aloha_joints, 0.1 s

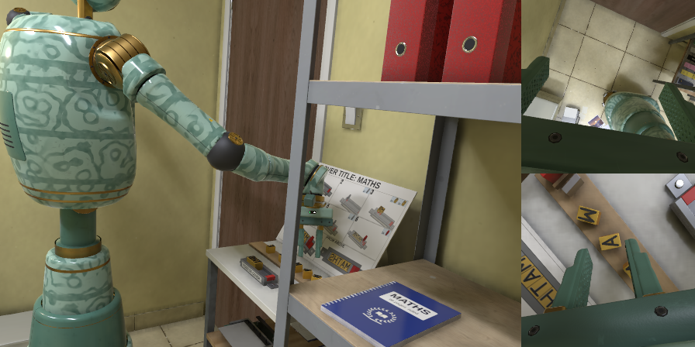R joints 37 41 -33 55 72 -112 -14, 425 -520 74, -23 -27 -94, -77 63 1, 34. L joints 33 119 -18 134 -94 73 12, 332 391 465, 43 -3 -90, -3 -100 2, 110. Torso joints 508. Base. Camera -382 -1202 481, 66 73 -19, 75 -66 7
[0.575, 2.072, -0.312, 2.331, -1.635, 1.271, 0.203, 1.00, 0.649, 0.712, -0.583, 0.963, 1.254, -1.958, -0.253, 0.31, 0.508, 0.000, 0.000, 0.000]

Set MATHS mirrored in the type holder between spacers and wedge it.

[0.576, 2.073, -0.312, 2.332, -1.634, 1.271, 0.203, 1.00, 0.644, 0.683, -0.605, 0.864, 1.184, -1.830, -0.341, 0.31, 0.508, 0.000, 0.000, 0.000]
